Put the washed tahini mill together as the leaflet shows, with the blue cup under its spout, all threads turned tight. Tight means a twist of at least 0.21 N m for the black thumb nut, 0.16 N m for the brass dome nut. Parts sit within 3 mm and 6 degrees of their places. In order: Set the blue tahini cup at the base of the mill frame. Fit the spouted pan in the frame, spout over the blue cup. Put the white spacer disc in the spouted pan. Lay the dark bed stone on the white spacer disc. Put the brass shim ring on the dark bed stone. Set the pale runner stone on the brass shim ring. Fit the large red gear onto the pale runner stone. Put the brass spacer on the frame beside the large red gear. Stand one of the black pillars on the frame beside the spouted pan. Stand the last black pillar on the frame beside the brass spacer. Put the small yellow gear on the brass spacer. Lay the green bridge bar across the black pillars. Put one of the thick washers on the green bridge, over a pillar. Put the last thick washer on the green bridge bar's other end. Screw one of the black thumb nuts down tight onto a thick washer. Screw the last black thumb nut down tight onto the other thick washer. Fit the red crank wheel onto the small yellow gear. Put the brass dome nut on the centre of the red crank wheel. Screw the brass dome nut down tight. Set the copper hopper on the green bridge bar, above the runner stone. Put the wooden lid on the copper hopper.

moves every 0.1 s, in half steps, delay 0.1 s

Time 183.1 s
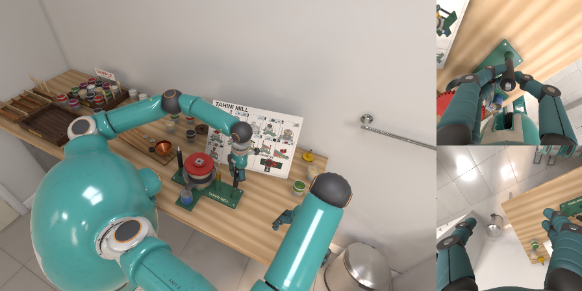C545 R553654316500600500433500575115t500433646i512565647m488566647e509624262 L520691395501600501530501405011t500515645i512487646m488487646e458633437

L502524499
L500516500
L501510502
hold
L500502500
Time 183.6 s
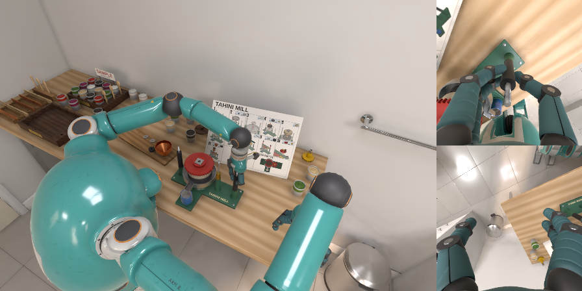C545 R553654316500600500433500575115t500433646i512565647m488566647e509624262 L520697395501600501530501405011t500515645i512487646m488487646e459636438

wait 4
Lt500493497i500507497m500505498
Lt500499500i500501500m500501500
Lt500502500i500498500m500498500
Lt500502500i500497500m500497500
Lt500503500i500496500m500496500
Lt500506500i500493500m500493500
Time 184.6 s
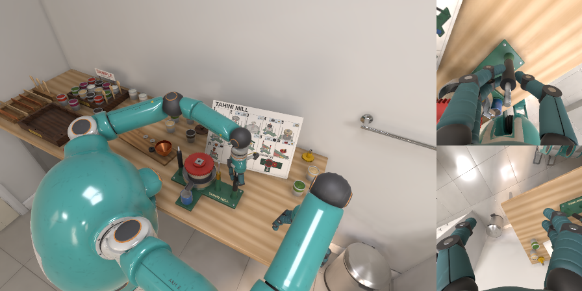C545 R553654316500600500433500575115t500433646i512565647m488566647e509624262 L520697395502600501530501405015t500517645i512485647m488486646e459636438

Lm500493500
Lt500503500m500495500
Lm500498500
hold
L500492500
